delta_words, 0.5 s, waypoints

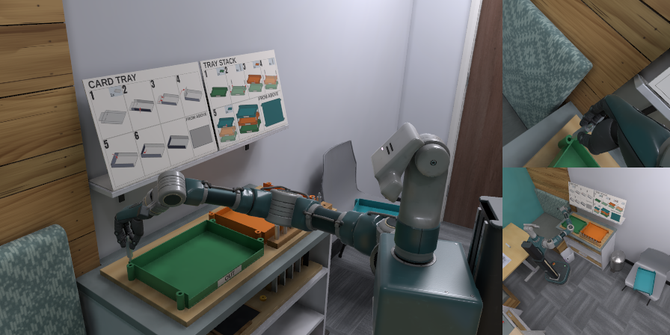R -333 630 1044, -16 99 4, -93 -17 31, 8, tips 15 34 124, 21 58 126, 4 57 126, -13 52 121, -27 54 109. Base. Camera 1566, 0 36 93, 100 0 0

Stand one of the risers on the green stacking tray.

R left 2 down 22 away 1 tipnear 1 close 8t499507498i500496498m501495497r500500500l500500500 B500500500
